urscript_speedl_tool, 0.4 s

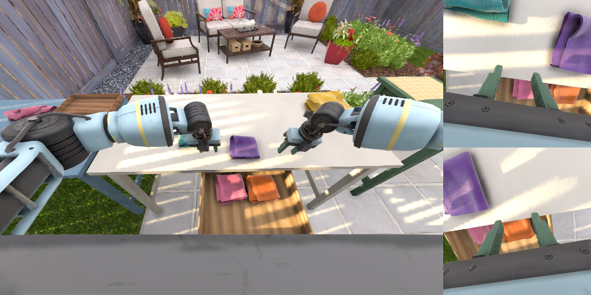R 265 486 370, -18 97 16, 98 18 0, 48. L -54 482 374, 7 97 23, 100 -7 -2, 50. Base. Head 0 52. Camera 1362, 0 78 62, 100 0 0

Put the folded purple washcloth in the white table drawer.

speedl(in_tool([0.074, -0.072, 0.027, 0.00, -0.03, 0.00]), a=5) # right
rq_move(143) # right
speedl(in_tool([0.133, -0.166, 0.021, -0.08, 0.02, -0.01]), a=5) # left
rq_move(140) # left
set_base([0.000, 0.000, 0.000])
set_head([0.00, 0.00])
